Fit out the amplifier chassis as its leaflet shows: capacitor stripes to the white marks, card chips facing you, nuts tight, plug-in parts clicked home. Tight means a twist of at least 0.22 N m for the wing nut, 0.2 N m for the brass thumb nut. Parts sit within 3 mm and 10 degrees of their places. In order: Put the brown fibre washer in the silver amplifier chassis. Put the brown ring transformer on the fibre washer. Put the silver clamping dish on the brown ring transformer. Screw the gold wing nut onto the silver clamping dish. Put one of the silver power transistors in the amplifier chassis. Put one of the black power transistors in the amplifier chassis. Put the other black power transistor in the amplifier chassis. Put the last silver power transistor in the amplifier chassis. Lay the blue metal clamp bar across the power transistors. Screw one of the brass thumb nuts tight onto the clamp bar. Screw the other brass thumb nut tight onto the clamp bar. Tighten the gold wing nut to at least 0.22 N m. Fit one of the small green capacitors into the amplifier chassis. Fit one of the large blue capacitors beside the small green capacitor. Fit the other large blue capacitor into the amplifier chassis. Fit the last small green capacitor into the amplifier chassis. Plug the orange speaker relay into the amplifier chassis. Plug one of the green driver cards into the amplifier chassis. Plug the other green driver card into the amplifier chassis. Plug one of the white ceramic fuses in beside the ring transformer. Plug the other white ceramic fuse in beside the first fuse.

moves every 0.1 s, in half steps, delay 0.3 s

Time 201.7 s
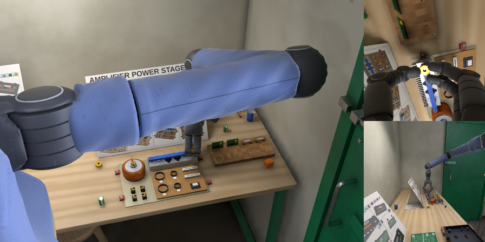C541 R507782538499600501476501403012t500481659i515516660m485515660e564645459

R499498494500600500500
R499498494500600500500
R497498495498600501500
R497498495498598501500
R497498495498598501500
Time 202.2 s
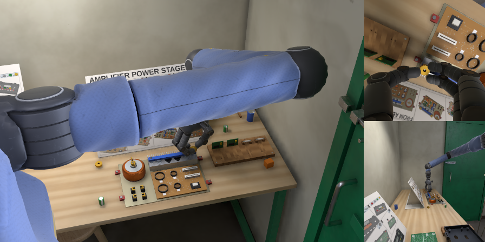C541 R507782538499600501409499459012t500481659i515516660m485515660e564645459

R497498495500600500500
R497498495500600500500
R497498495500600500500
R497498495498600501500e498498505
R495498496498600501500
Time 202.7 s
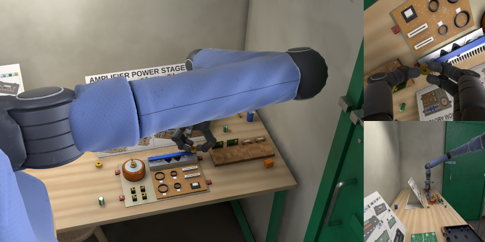C541 R507782538499600501411499546012t500481659i515516660m485515660e564646459

R496498497500598500500
R496498497500598500500
R496496497500600500500
R496496497500600500500
R496498497500600500500
